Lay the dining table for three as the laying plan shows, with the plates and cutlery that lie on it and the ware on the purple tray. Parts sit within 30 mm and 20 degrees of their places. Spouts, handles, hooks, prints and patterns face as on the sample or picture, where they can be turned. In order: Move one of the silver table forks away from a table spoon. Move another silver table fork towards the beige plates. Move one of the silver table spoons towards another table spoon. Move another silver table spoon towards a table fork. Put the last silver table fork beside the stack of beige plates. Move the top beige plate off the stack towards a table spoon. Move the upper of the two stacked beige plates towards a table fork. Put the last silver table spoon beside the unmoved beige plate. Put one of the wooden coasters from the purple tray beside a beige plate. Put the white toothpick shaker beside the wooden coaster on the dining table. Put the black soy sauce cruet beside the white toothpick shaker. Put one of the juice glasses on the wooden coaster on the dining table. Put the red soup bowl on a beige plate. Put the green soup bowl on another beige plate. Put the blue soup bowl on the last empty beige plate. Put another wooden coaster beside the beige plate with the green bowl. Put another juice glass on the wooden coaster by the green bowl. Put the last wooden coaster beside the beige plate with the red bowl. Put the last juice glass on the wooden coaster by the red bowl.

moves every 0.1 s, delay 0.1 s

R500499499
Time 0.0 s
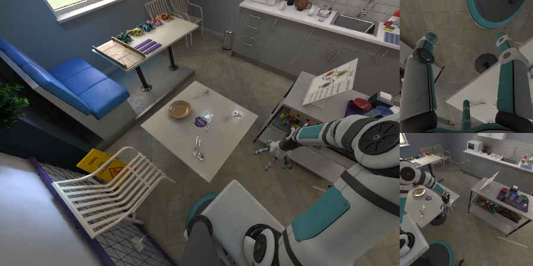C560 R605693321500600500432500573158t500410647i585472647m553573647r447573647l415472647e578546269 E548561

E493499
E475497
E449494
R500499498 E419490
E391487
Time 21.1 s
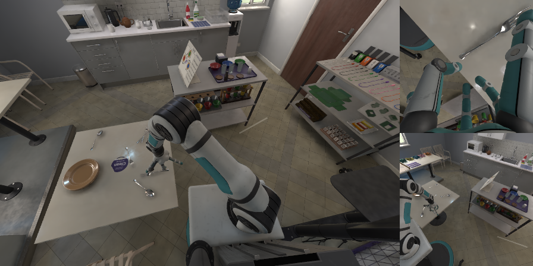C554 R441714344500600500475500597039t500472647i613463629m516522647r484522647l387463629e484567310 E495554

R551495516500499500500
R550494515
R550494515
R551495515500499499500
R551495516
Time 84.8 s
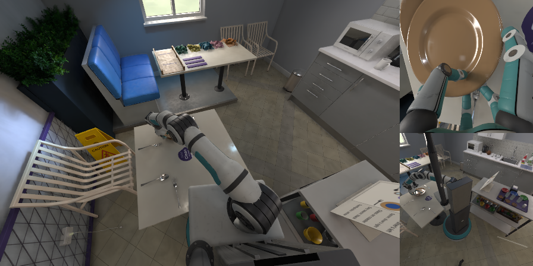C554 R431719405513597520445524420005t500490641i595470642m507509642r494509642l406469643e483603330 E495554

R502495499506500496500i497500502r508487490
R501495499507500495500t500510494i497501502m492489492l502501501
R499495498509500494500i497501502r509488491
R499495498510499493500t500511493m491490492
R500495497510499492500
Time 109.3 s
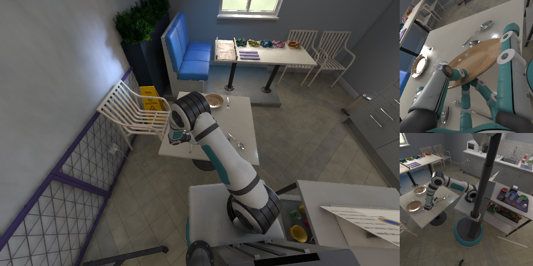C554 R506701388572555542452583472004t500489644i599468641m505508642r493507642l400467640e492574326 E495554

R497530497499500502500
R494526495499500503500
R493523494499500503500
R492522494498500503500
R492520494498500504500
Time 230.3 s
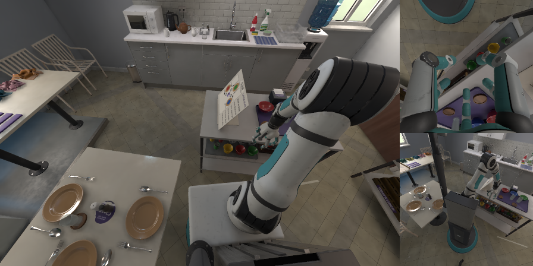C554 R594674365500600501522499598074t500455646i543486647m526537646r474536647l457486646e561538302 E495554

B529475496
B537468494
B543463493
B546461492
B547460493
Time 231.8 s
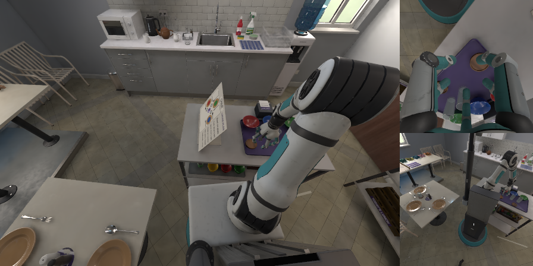C554 R595674364500600500522499598074t500455646i543486647m526537646r474536647l457486646e561538302 E495554

hold
hold
hold
R501499512t500498500i502500499m501501500r499502499l498499500
R502499527t500495500i505499499m503504500r497504499l495498500
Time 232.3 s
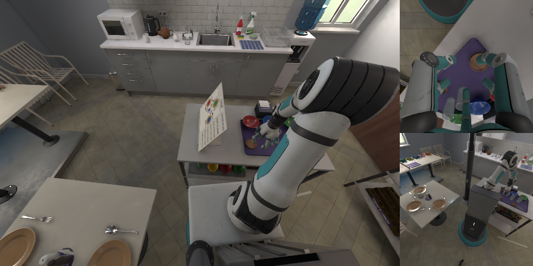C554 R595674365500600500522500598074t500455646i543486647m526537646r474536647l457486646e561538302 E495554

R502500540t500492500i508498500m505507500r495507500l492497500
R503500549t500490500i510497500m506509500r494509500l490497500
R503500552t500489500i511497500m507509500r493509500l489497500
R503499553t500489500i511496500m507509500r493510500l489497500
R503499553500499500500t500489500i511496500m507509500r493510500l489496500
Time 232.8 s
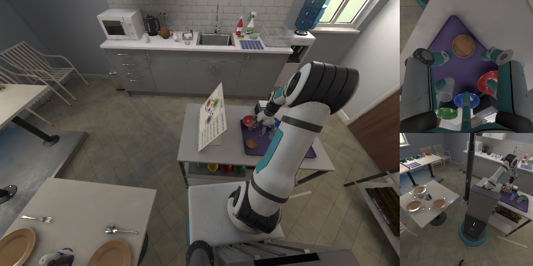C554 R596674387500600500522500598096t500444647i553483647m533545647r467545646l447483647e564546315 E495554

R503499552t500489500i511496500m507510500r493510500l489496500
R504499551t500489500i511496500m507510500r493509500l489496500
R503499549t500489500i511497500m507510500r493509500l489497500
R502499540t500488500i510497500m506508500r494508500l490497500
R502499528t500492500
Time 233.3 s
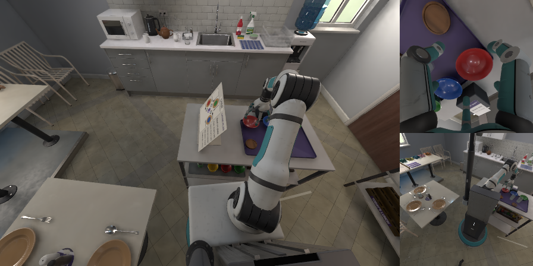C554 R597674416500600499521501598132t500426647i570477647m544560647r457560647l430477647e566562332 E495554

R501498514r498503500
Rt500501500
Rt500501500
hold
R500501499
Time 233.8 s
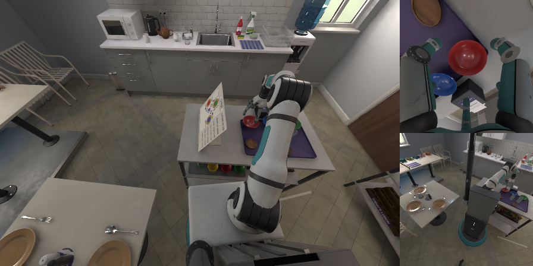C554 R598674424500600500521500598145t500419647i576475647m547565647r453565647l424475647e567568336 E495554

R500509500
R500519500
R501529501501500500500
R501536501
R500537500
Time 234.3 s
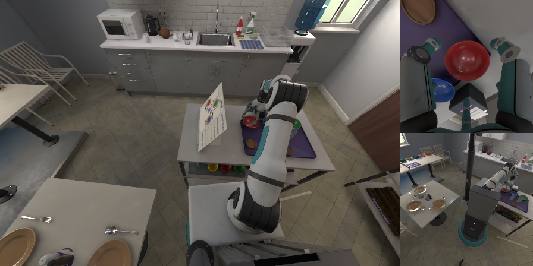C554 R598684424500600500521500598145t500419647i576475647m547565647r453565647l424475647e568572339 E495554

R500534499
R500526499
R500518499
R500509499
hold
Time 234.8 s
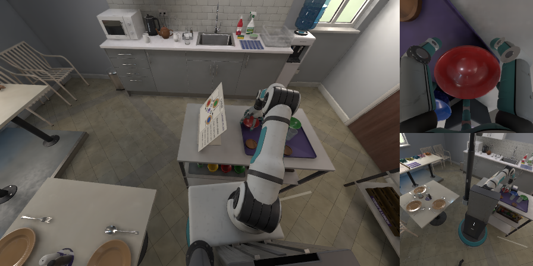C554 R598699424500600500521500598145t500419647i576475647m547565647r453565647l424475647e569581343 E495554

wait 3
Rt500502500i499500500m499499500r501499500l501500500
Rt500506500i496501500m497496500r503496500l504501500
Rt500509500i493502500m495494500r505493500l508502500
Rt500510500i491503500m494492500r506492500l510503500
Rt500508500i490504500m494492500r506491500l510504500
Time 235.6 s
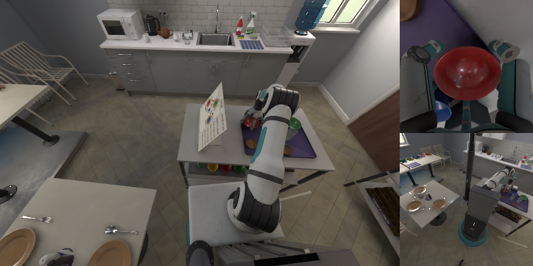C554 R598700424500600500521500598132t500426647i571477647m543560647r456560647l429477647e569581343 E495554

Rt500506500i490504500m494491500r506491500l510504500
Rt500505500i489503500m494491500r507491500l511504500
Rt500503500i502499500m501502500r500501500l511503500
Rt500498500i495502500m497496500r503496500l504501500
Rt500502501i488504500m493490500r507490500l508502500
R499497499t500507500i482506499m489484499r510486499l512503499
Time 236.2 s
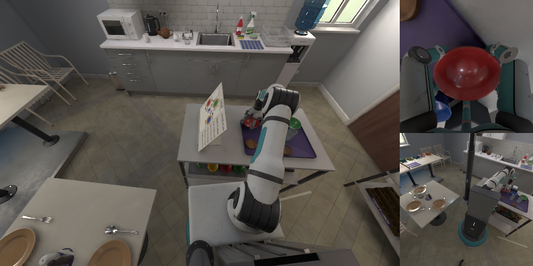C554 R598700424500600500521500598118t500433647i564479647m540555647r461553647l440481647e569581343 E495554

R499488499m490486499l513504499
R500476499t500508500m492488499r509490499
R500464499i485506500
R500456499m492488500
R500454499
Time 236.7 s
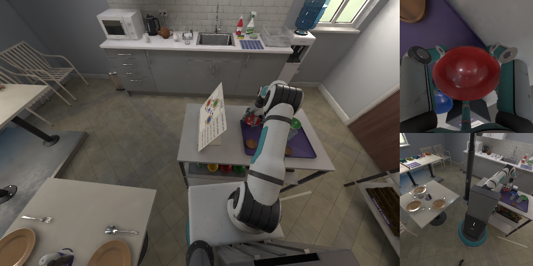C554 R598691424500600501521499598114t500432647i562479647m538552647r462550646l440480647e568576341 E495554

R500457499
R500465499
R499474499
R499486499
hold
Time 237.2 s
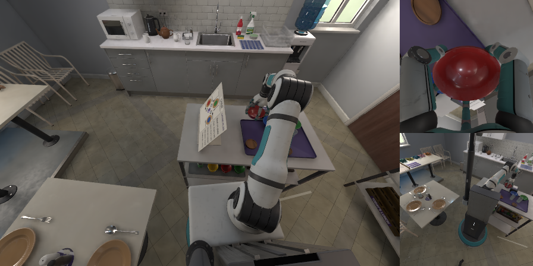C554 R598672424500600501521499598114t500432647i562479647m538552647r462551646l440480647e566567336 E495554

hold
hold
Ri484505500m493487500r510490500l513503500
hold
R500498498
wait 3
R497498487500499500500
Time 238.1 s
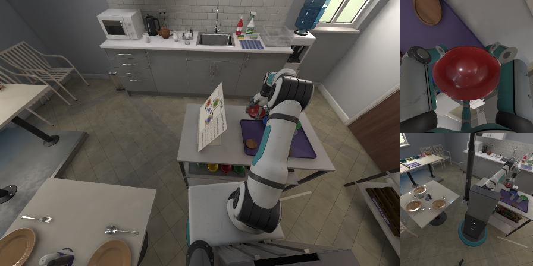C554 R598670424500600500521500598114t500432647i562479647m538551647r463551647l441480647e566567335 E495554

R495498474500498500500r509490499l513502499
R494497462500497500500
R493498454500497500500
R493498451500497500500
R493498450500497500500
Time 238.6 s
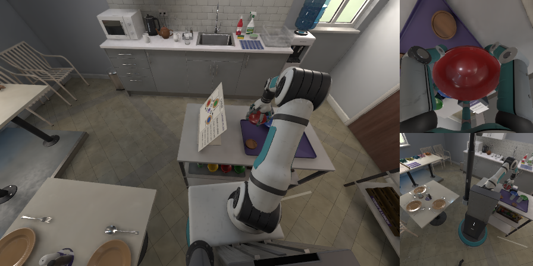C554 R595670407500600501516499599114t500432647i562479647m538551647r463550647l441480647e564556326 E495554

R492499449499497500500
R492499449499497500500
R492498450499497501500l513501499
R493498450499497501500
R492498450500497500500
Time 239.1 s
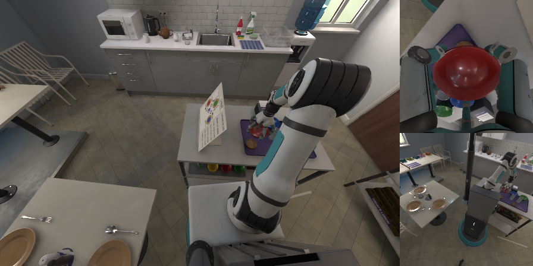C554 R591670379500600501511500599114t500432647i562479647m538551647r463550647l441480647e561542310 E495554

R492498450500497500500
R493499451499497500500
R494499454499497500500i483506499r508491499l512501499
R495499463
R496498473499499500500
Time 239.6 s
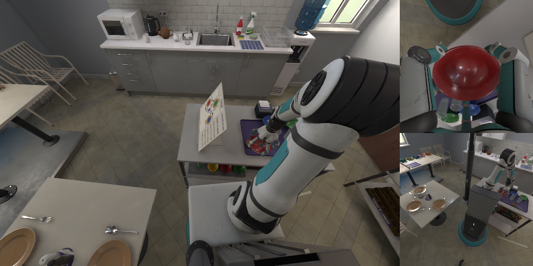C554 R588670356500600501505499600114t500432647i562479647m538551647r463550647l441480647e555534293 E495554

R498499486499499500500
R499499496
hold
hold
hold
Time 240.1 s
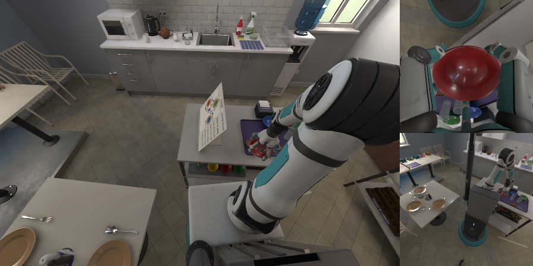C554 R587670349500600500504500600114t500432647i562479647m538551647r463550647l441480647e554532288 E495554

hold
B497502501
B490507506
B479515511
B469522516
Rt501509501r508492500l512500500 B461527521
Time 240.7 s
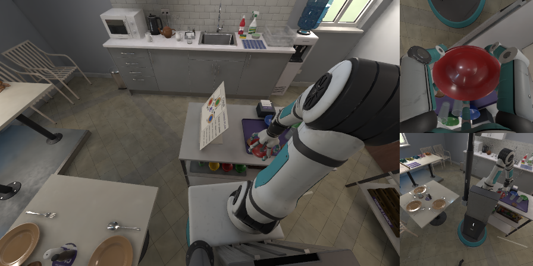C554 R586671348500600500504500600114t500432647i562479647m538551647r463550647l441480647e553532287 E495554

B456530524
B454531524
B456530523
B461527521
B468522518
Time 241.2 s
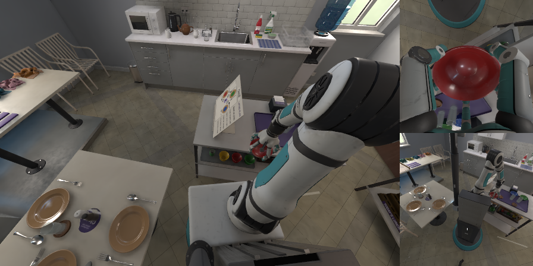C554 R587670349500600500504500600114t500432647i562479647m538551647r462550647l441479647e554532289 E495554

B477516513
B488508507
B497504504
Rt501509500i484505499m494487499l512501499 B500506507
B498513514
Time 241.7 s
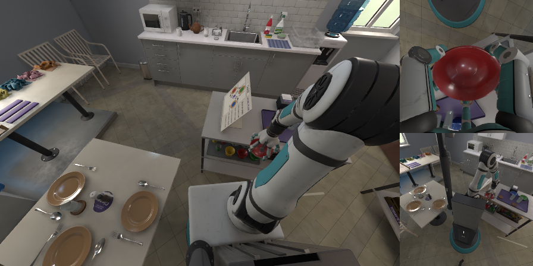C554 R587670349500600500504500600114t500432647i562479647m538551647r462550647l441479647e554532290 E495554

B495522522
B494530530
B492536537
B491541544
B490546549
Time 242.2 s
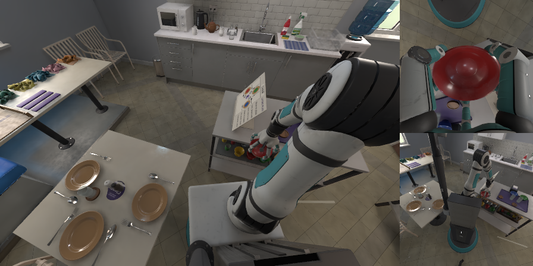C554 R586670349500600500504500600114t500432647i562479647m538551647r462550647l441480647e553532288 E495554

B489550554
B488554558
B487557561
B486559562
B485559564
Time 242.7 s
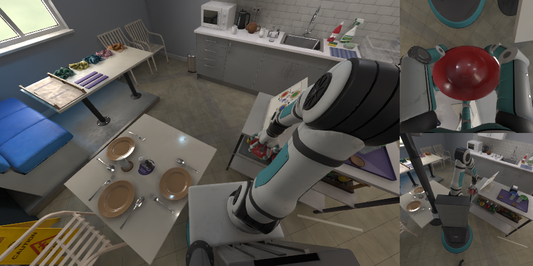C554 R587670349500600500504500600114t500432647i562479647m538551647r462550647l441480647e549532288 E495554

B485559564
B486559563
Rt501509501i483505500r508493500 B487558561
B488555559
B488551555
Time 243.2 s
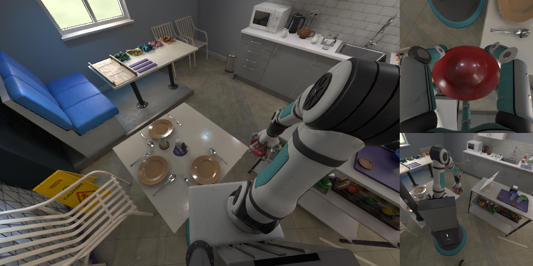C554 R587670349500600500504500600114t500432647i562479647m538551647r462550647l441480647e554532288 E495554

B489547550
B491542545
B493536539
B494530532
B495523525
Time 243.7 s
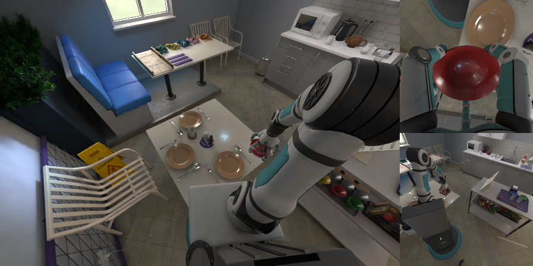C554 R587670349500600500504500600114t500432647i562479647m538551647r463550647l441480647e552532289 E495554

B497516518
B498509510
hold
hold
hold
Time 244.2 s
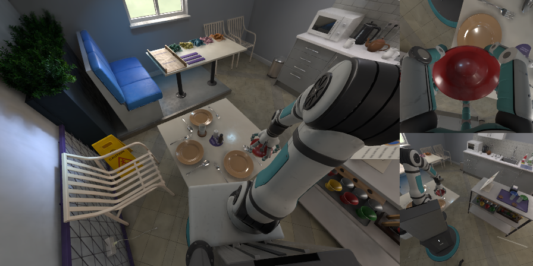C554 R587670349500600500504500600114t500432647i562479647m538551647r463550647l441480647e554532289 E495554

hold
Rt501510500m494486499r507493499l511500499
hold
Rt501509500
Rt501508500r507493500
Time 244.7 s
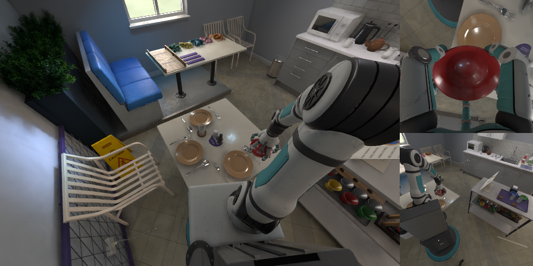C554 R587670349500600500504500600114t500432647i562479647m538551647r463550647l441479647e554532289 E495554

hold
Rt501509500
R498504499t501510500
R492514500
R486526501t501509501i483505499
R481536502
R477542502500499500500
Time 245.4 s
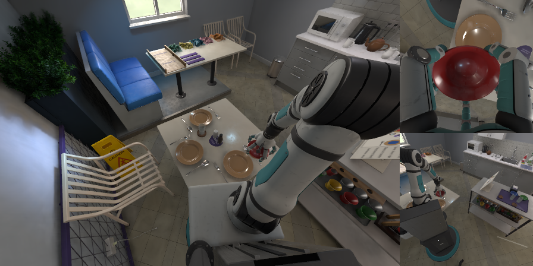C554 R584675349500600500504500600114t500432646i562478647m538551647r462550646l441479647e555534293 E495554

R476544502
R477544502
R479544501
R483542501
R489540500501499500500
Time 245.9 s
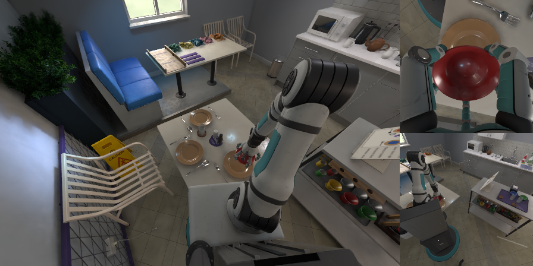C554 R571701351500600499503501600114t500431647i562478647m538551647r462550646l441479647e558544315 E495554

R495536499
R499532499
R500526499
R500518499
R500509499
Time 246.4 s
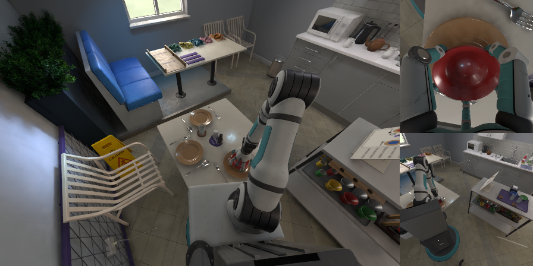C554 R568721351500600500502500600114t500431647i562478647m538551647r463550646l441479647e562559331 E495554

hold
R500499499
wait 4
R501499500
hold
hold
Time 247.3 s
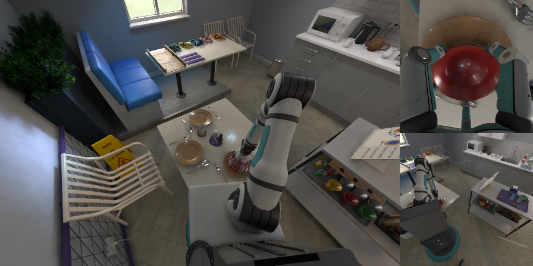C554 R568724351500600500502500600114t500431647i562478647m538551647r463550646l441479647e562561333 E495554

hold
Rt501505500i491503500m497493500r503496500l506500500
Rt500501500i499500500m500499500r500499500l501500500
Rt500499500i501500500m500501500r500501500l499500500
Rr500501500
Rt500499500m501500500r500501500l499500500
Rt500499500i500499500m501500500r499501500l499499500
Rt500496500i504498500m503503500r497504500l496498500
Rt500494500i509498500m506508500r494510500l490497500
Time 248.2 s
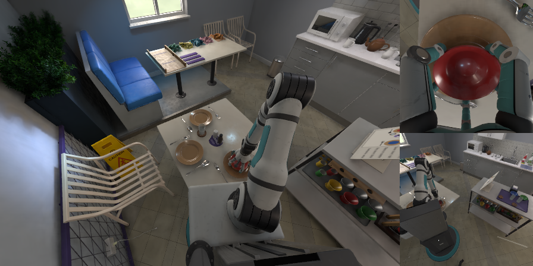C554 R568724351500600500502500600120t500429647i564477647m540553647r461552647l438479647e562561333 E495554

Rt500492500i512498500m507511500r493511500l488497500
Rl490498500
Rt500497500i503500500
hold
hold
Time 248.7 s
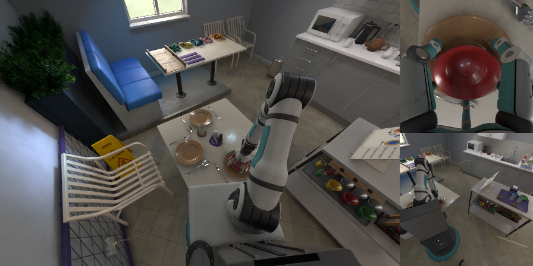C554 R568724351500600500502500600142t500420647i576475647m547564647r454563647l425475647e562561333 E495554

Rt500501500
R500495499
R500485499
R500472500
R500461500
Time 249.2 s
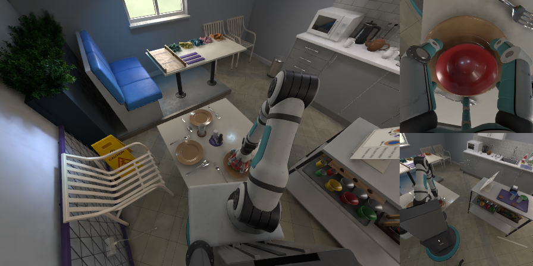C554 R568721351500600500502500600142t500421647i575476647m547564647r454563647l425475647e562559331 E495554

R498456501
R495454503500498500500
R493453505500497500500
R492453506499497501500
R491455507499497501500
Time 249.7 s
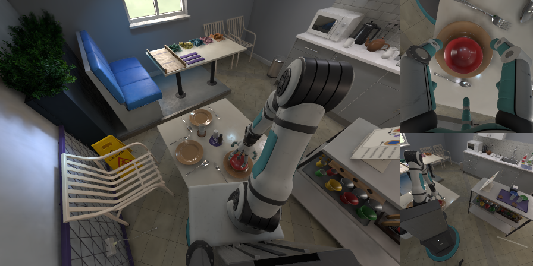C554 R566695353500600500499500600142t500421647i575476647m547564647r453563647l425475647e555542312 E495554

R491457507500496500500
R492462506500496500500
R494470505
R497481503500499500500
R499492501
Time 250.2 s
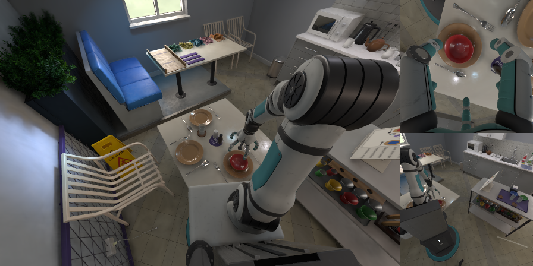C554 R561675357500600500494500600142t500421647i575476647m547564647r453564647l425475647e548533295 E495554

hold
hold
R501499499
R501499499 B500499498
B502495491
B504488481
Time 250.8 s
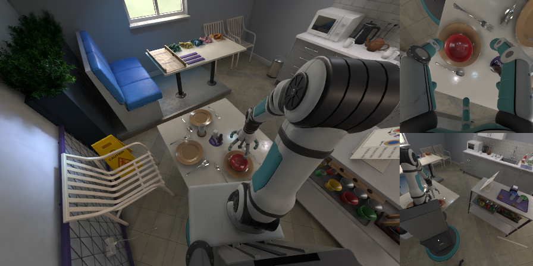C554 R561674357500600500494500600142t500421647i575476647m547564647r453564647l425475647e548533293 E495554

B505481470
B506475461
B508470452
B509465443
B509460436
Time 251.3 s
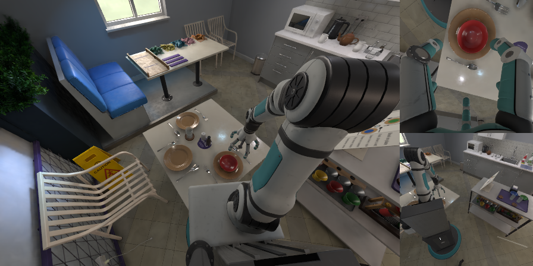C554 R561674357500600500494500600142t500421647i575476647m547564647r453564647l425475647e548533293 E495554

B510456430
B511454426
B511452423
B511451421
B510451421
